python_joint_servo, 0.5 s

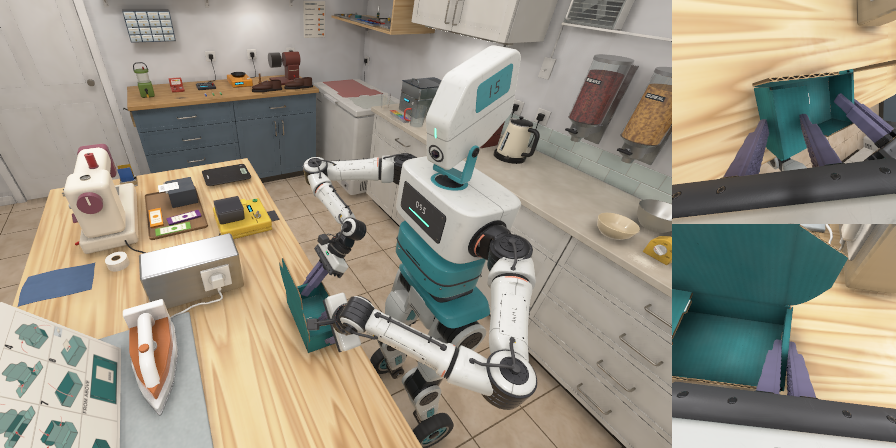R joints 84 30 -101 125 40 -87 99, 471 -81 38, 61 1 -79, 2 -100 0, 9. L joints 75 50 -78 103 100 -66 50, 469 103 67, 4 -54 -84, 1 -84 54, 50. Torso joints 397. Base. Camera 704 656 874, -33 -73 -59, -92 38 4
right.servo_j([1.465, 0.529, -1.757, 2.185, 0.697, -1.514, 1.728])
right.gripper.move(0.009)
left.servo_j([1.317, 0.871, -1.357, 1.804, 1.745, -1.156, 0.874])
left.gripper.move(0.050)
torso.move(0.397)
base.move(0.000, 0.000, 0.000)

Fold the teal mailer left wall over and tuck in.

right.servo_j([1.465, 0.530, -1.758, 2.183, 0.696, -1.511, 1.727])
right.gripper.move(0.000)
left.servo_j([1.468, 0.703, -1.538, 2.058, 1.190, -1.347, 1.426])
